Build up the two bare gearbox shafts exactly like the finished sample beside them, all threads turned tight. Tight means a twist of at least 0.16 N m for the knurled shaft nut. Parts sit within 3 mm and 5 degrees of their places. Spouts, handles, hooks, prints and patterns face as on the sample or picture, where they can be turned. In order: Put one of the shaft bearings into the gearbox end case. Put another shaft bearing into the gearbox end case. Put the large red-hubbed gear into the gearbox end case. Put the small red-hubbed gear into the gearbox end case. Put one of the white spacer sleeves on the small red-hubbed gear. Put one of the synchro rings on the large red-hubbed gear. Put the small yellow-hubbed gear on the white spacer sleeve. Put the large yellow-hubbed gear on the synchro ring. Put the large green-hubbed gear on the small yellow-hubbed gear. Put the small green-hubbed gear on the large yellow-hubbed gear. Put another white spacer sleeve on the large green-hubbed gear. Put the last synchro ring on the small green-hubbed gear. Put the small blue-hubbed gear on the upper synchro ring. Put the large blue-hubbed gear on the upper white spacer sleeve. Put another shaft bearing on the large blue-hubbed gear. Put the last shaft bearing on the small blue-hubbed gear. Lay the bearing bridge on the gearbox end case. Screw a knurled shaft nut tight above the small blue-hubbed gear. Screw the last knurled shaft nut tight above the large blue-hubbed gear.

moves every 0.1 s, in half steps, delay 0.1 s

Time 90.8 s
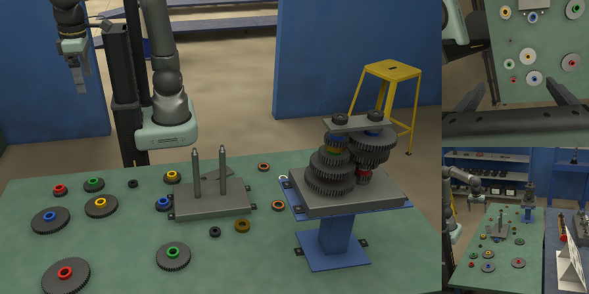C533 R408602487500600500516500401110e444548570

hold
B495500500
B483500500
B467500500
B454501500
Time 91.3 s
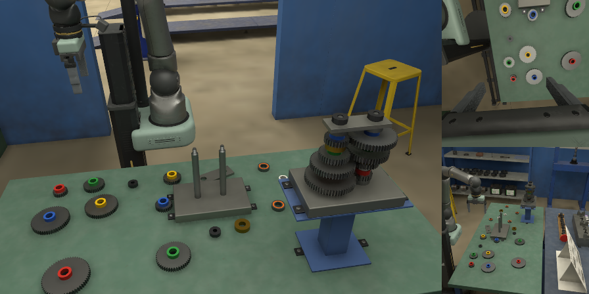C533 R398602485500600500516500401110e437548569

B448501500
B449500500
B457500501
B470500501
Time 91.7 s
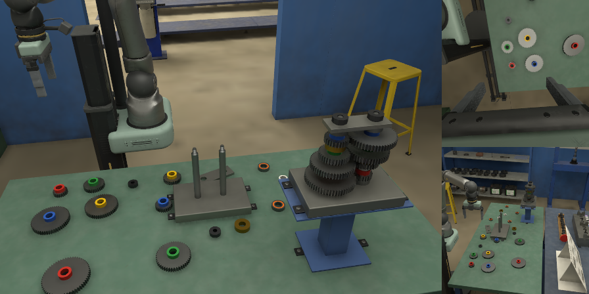C533 R377602482500600500516500401110e415548565

B486501500
hold
hold
hold
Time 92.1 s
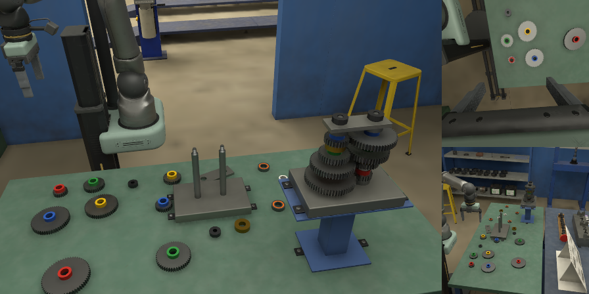C533 R376602482500600500516500401110e412548565

hold
hold
hold
R520500497499502496500
R545502493499506492500
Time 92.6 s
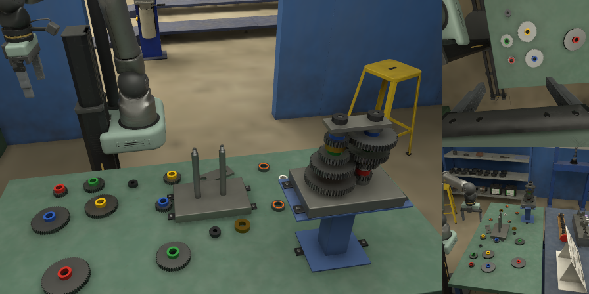C533 R377602482501600500515500401110e412548565

R573504491496510488500
R593504488496514484500
R605504486495514481500
R611504483497514478500
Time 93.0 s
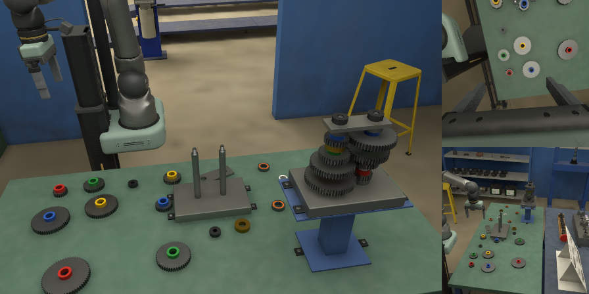C533 R394603480510599497507496400110e414548569

R613502485495516479500
R613504485495516481500
R611504485495516481500
R610504481495516481500
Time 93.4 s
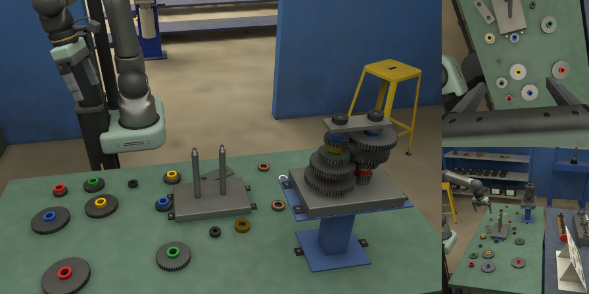C533 R419604476525597491494492400110e415547571

R611502483495516479500
R611502483495516479500
R611502485495514481500
R611502483495514481500
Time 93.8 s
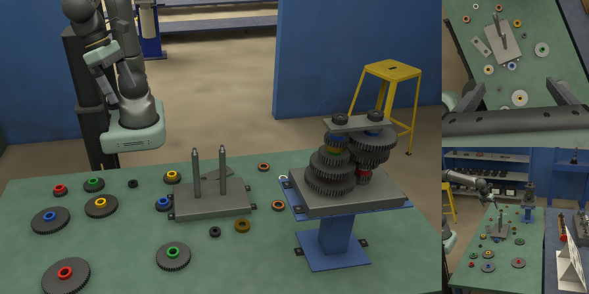C533 R447604472539591483479490403110e417547572

R611504483495516479500
R609504483495516479500
R609502483495516481500
R610502481495516481500
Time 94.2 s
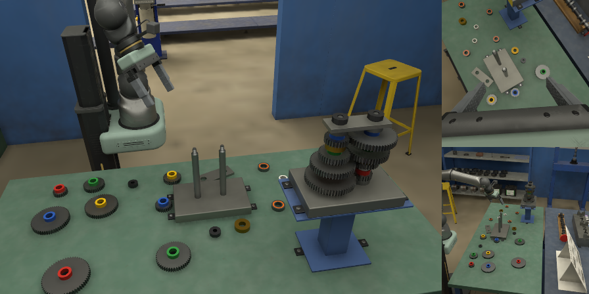C533 R471605468549583474466491407110e419547570

R610502481495514479500
R608500481495514479500
R608502481495516481500
R608502481493516481500
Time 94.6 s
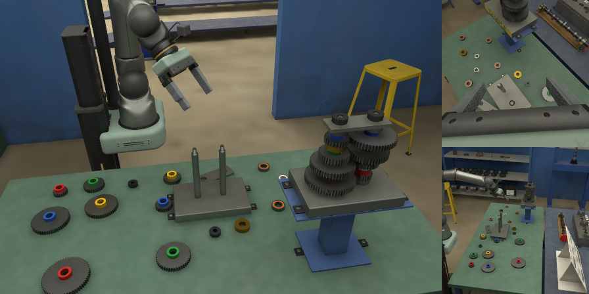C533 R496606464558574465454495412110e424548565

R606500482493516481500e521508468
R602500482495516481500
R586502483495512483500
R571500489494508487500
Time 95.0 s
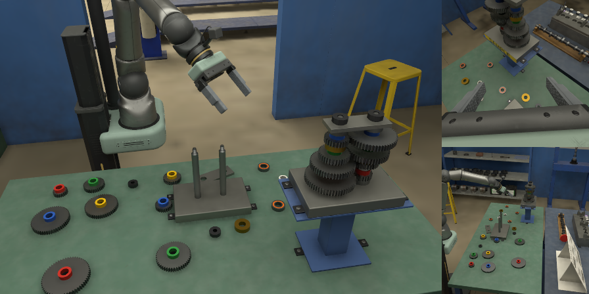C533 R516606460563565457444499417110e429550558

R543500491497506492500
R523500494499504494500
R510500497
hold
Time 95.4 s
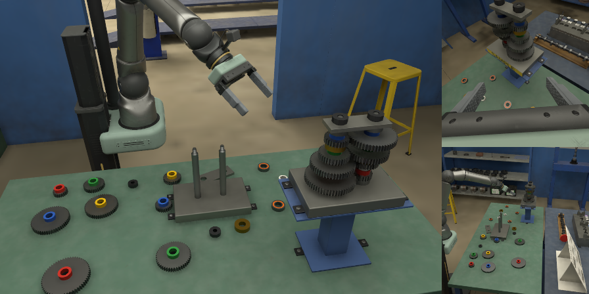C533 R525606459565560453441501419110e432551556

hold
hold
R512514500500500502460
R527530502500500502460
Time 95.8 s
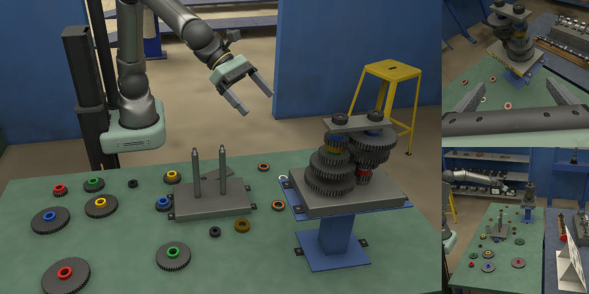C533 R526607459564561453441500419095e433552555

R543552504500500502469
R553566504500500502500
R563576504503500504500
R565578504503500504500
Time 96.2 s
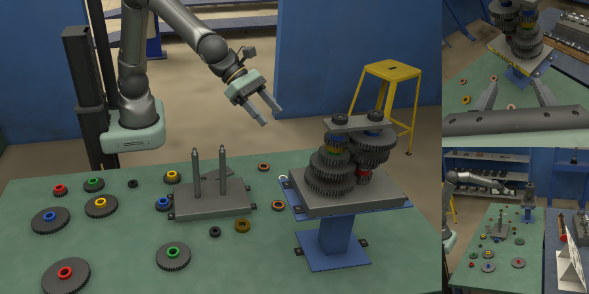C533 R537621459563562454441500419064e441556549

R567580504503500504500
R565580504
R565580504503500504500
R565578502
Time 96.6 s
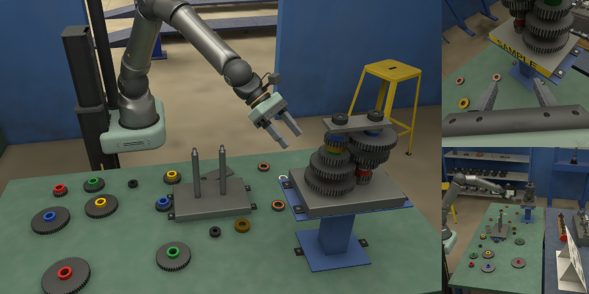C533 R554641460561565455441500419064e455564542

R567580504503500504500
R565580504
R565580504500500502500
R565580502501500504500
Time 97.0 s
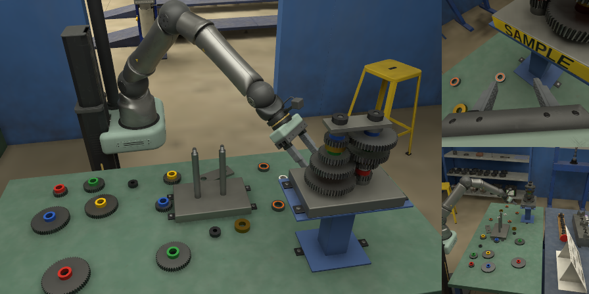C533 R569659461560567456441500419064e471576539

R565580502503500504500
R565582502
R562582499502502502500
R562582499
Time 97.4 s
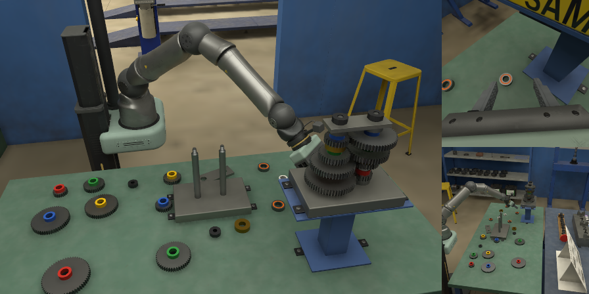C533 R581675461558569457441500420064e485593537

R560582497500500502500
R556578493500500502500
R543568491
R527554492500500500500
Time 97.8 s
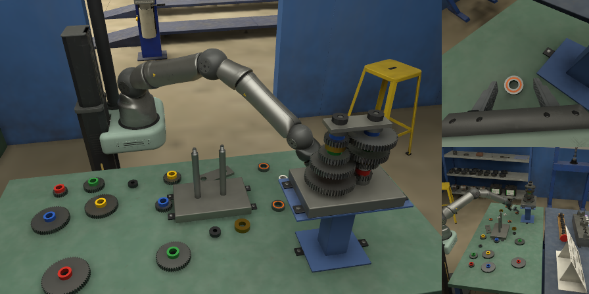C533 R594692460557571458440500420064e496614536

R511534492
R504520497
R500508500
hold
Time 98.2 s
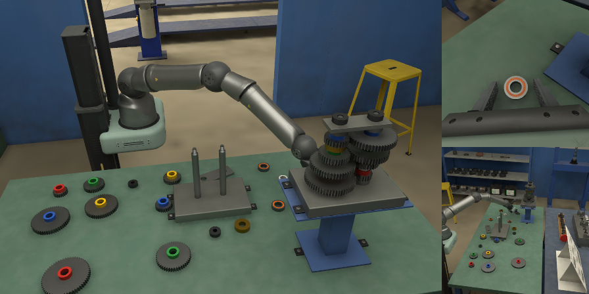C533 R595697459557570457440500420064e497619535

hold
R500504500500500502460
R500504500500500502460
R498504500500500500460
R497504496500500500490
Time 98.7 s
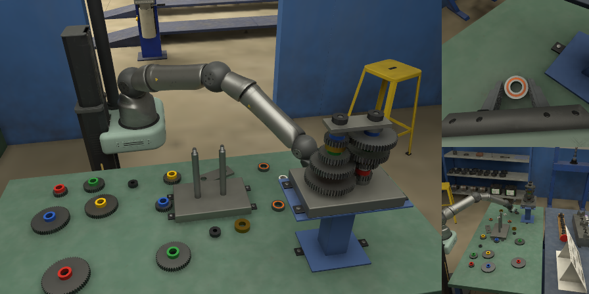C533 R595697459557570458441500420041e497619535

R492496501500500502490
R485482506500502502490
R471458510500504500500
R456438515500508500500
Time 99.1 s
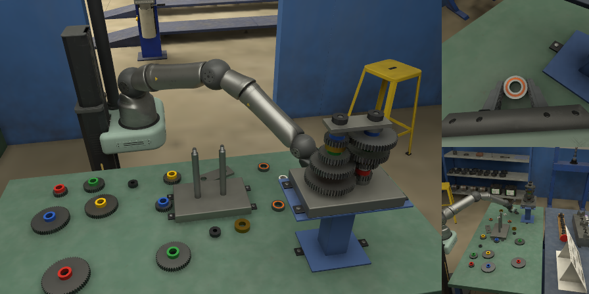C533 R592693460556571457439500420041e495612537

R442428517500514500500
R434426516500518500500
R429426511500522502500
R425426510500524502500
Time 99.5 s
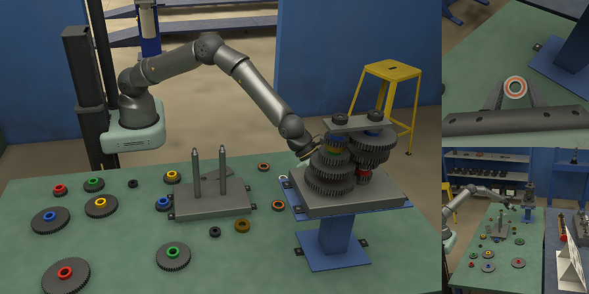C533 R577677463550571450430500429041e491592548

R423426510500526500500
R420426506500528500500
R420430506500528502500
R418432507500528502500
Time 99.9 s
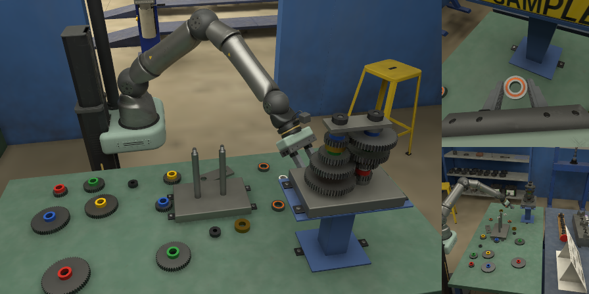C533 R562663465541571442419500442041e486580563

R414436507500528500500
R412442507500526500500
R408448510500522500500
R404456509498520500500
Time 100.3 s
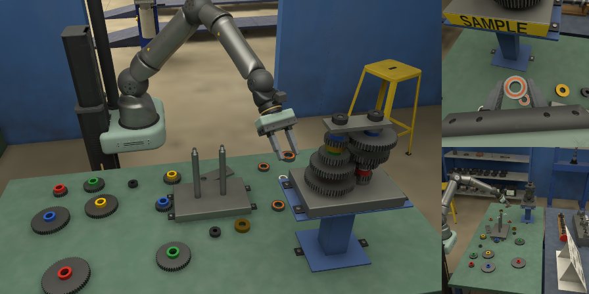C533 R543650467529571436409500459041e480571576

R400464509500518502500
R399472512500514502500
R399480512500510500500
R401488511500508500500
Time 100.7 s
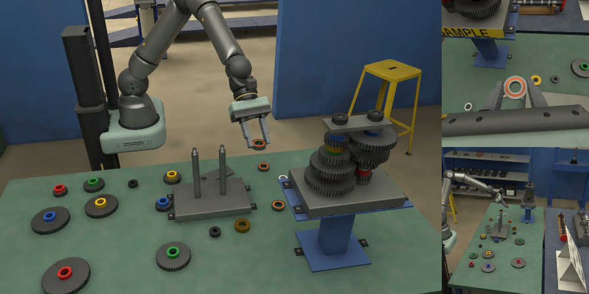C533 R521642470522571433405500470041e469563583

R412496509500506502500
R434500508
R454502505500502500500
R472502502500502500500
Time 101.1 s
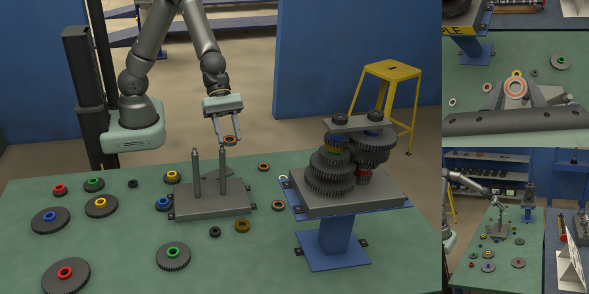C533 R504642472519571432404500473041e460558585

R486502502
hold
hold
hold
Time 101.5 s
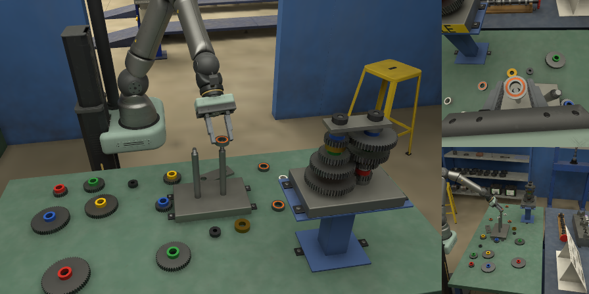C533 R501642472519571432404500473041e459557586

hold
R498512500500500498500
R498528502499500496500
R500534502
R500532500
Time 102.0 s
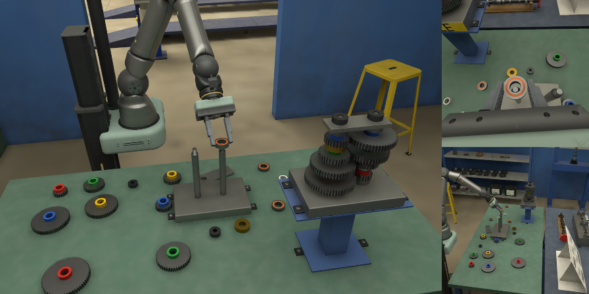C533 R501647472520570432404501473041e460558584

R500532500
R500534500
R500538500
R498550502
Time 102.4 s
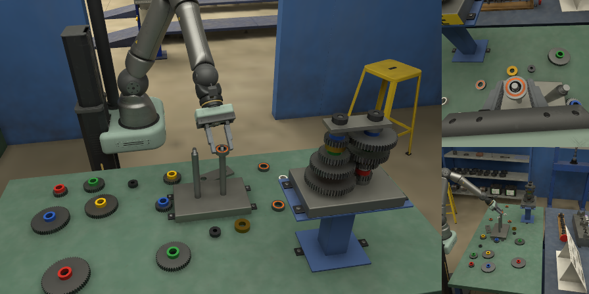C533 R501651472521569431404502473041e462558581

R498552502
R498562502
R498576500
R498592500
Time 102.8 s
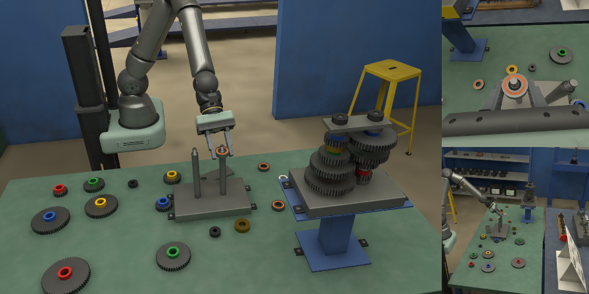C533 R501658472521568430404502473040e466561577

R498610500
R498608498504500501466
R498574502
R496534503
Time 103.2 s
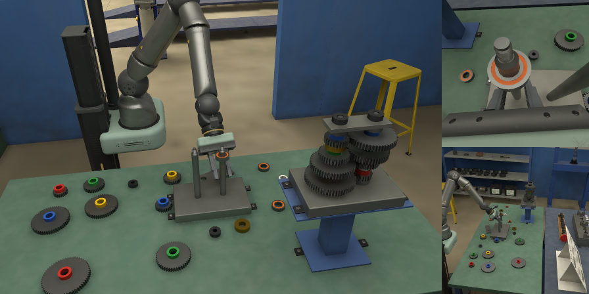C533 R501677472520569431404502473020e474567567

R500500500502500502500
hold
hold
hold
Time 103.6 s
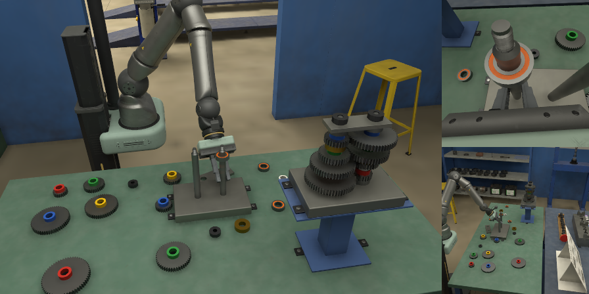C533 R501677472520569430404500473020e474567569

hold
R500500500500500500500
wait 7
R500500500500500500532
hold
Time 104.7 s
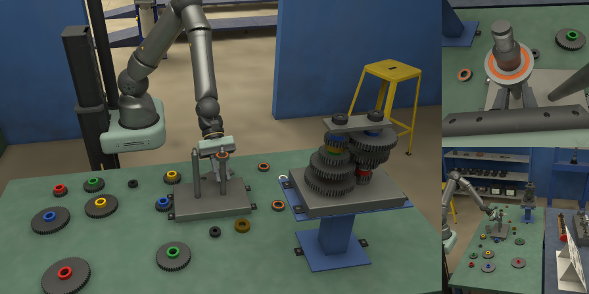C533 R501677472520569430404500473029e474567568

hold
hold
R500496500
R500482500502500498500
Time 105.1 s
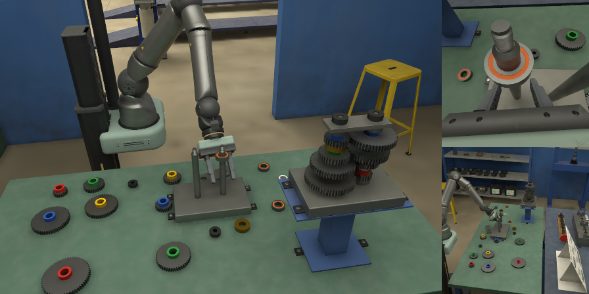C533 R501677472520569430404500473052e474567569

R500462500504500497500
R500440500
R500422500502500502500
R498412500
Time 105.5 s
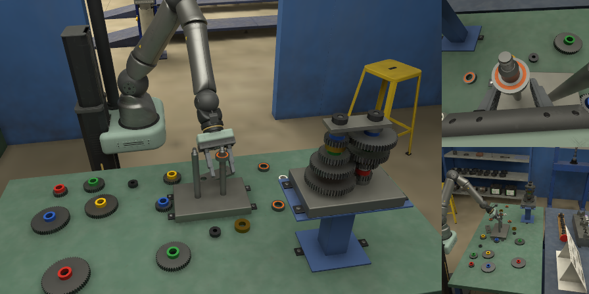C533 R501667472520570432404502473052e467561574

R498414500
R500430500
R500448500502500502500
R500466498
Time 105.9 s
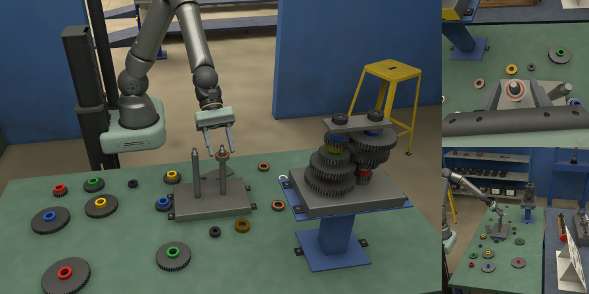C533 R501650472520571432404501473052e460558582

R500480498
hold
hold
hold
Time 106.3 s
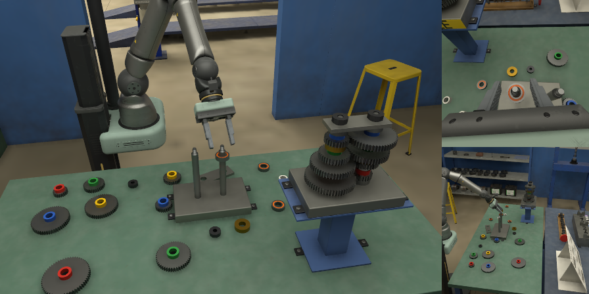C533 R501646472520572433404501473052e460557583

hold
R500500500500502500473
hold
hold
hold
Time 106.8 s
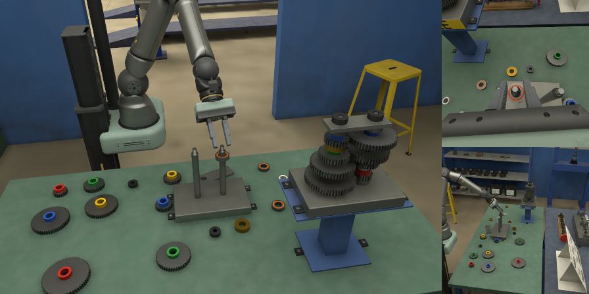C533 R501646472519572433404501474025e460558584

hold
R500508500
R500520500
R500528500
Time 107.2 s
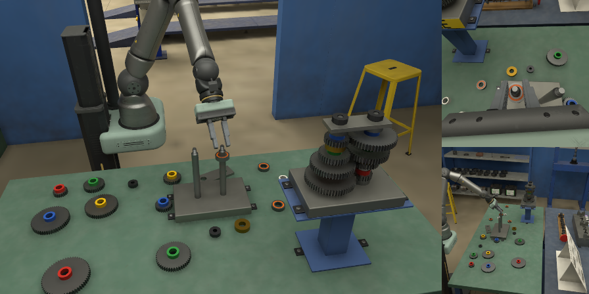C533 R501649472519572433404501474025e461558583

R500530502
R500530500
R500532500
R500538502
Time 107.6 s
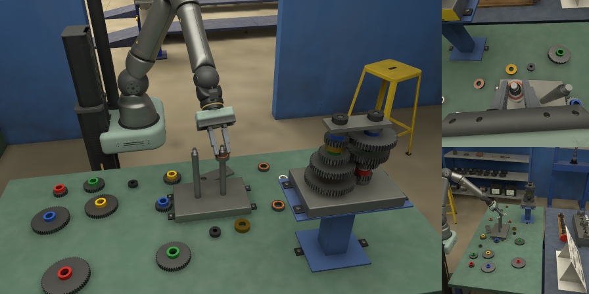C533 R501653472520570431404502474025e463559580

R500550502
R499576506
R503504495500500500500
R506464487
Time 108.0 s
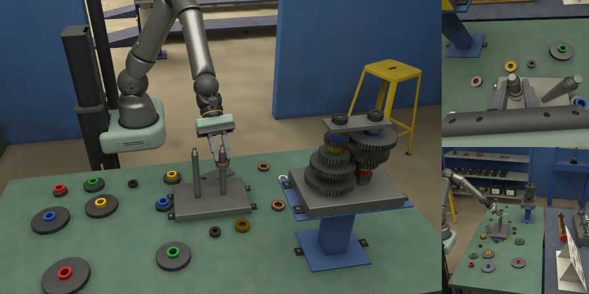C533 R502654471520568430404502474025e465560579

hold
hold
hold
R498500502500500500533
